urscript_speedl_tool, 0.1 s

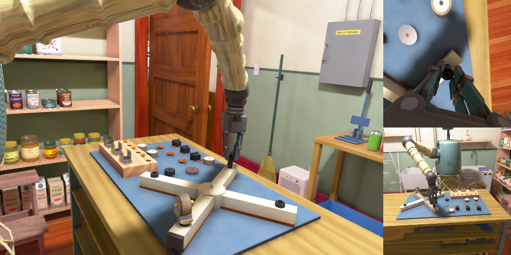R 161 337 967, 0 100 0, 100 0 5, 23. Base. Camera 449, 1 25 97, 100 -5 0

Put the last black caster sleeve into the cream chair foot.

speedl(in_tool([0.001, -0.002, 0.012, 0.00, 0.00, 0.00]), a=5)
rq_move(255)
set_base([0.000, 0.000, 0.00])
